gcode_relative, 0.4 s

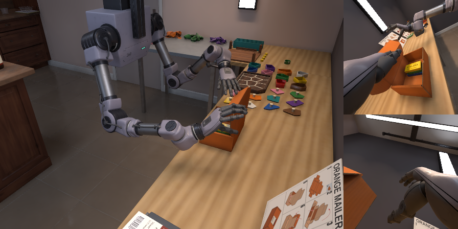R 686 -212 1053, 88 46 -14, 13 7 99, 89, tips 15 -5 124, 25 98 125, 5 99 126, -15 98 122, -39 97 106. L 519 137 968, 15 -22 -96, -51 82 -27, 28, tips 56 -104 75, 30 -143 97, 5 -151 104, -20 -146 96, -44 -122 86. Base. Camera 851 -1022 1551, -42 75 -51, 88 48 0

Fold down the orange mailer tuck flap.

T1 G91 G1 X0.0 Y0.0 Z0.0 A0.0 B0.0 C0.0 S89.0
T2 G91 G1 X-30.4 Y56.0 Z7.3 A0.0 B0.0 C0.0 S29.3
T2 M100 (ring) -0.1 3.5 3.1
T2 M100 (little) 0.2 -0.1 -1.1
